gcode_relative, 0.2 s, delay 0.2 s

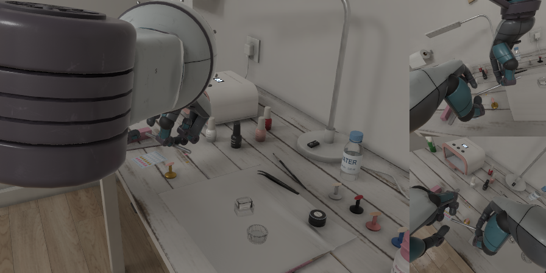R 580 -561 107, -21 34 -92, 86 -39 -34, 0, tips 24 46 133, 28 66 136, 9 56 79. L 610 -480 116, 23 -37 -90, -86 35 -37, 13, tips 24 -35 133, 26 -82 135, 8 -54 93. Camera -144 -888 524, 85 30 -44, 33 -94 1

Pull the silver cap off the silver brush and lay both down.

T1 G91 G1 X-0.1 Y-0.1 Z0.0
T2 G91 G1 X-0.6 Y-3.1 Z-3.2 A0.0 B0.0 C0.0 S13.3
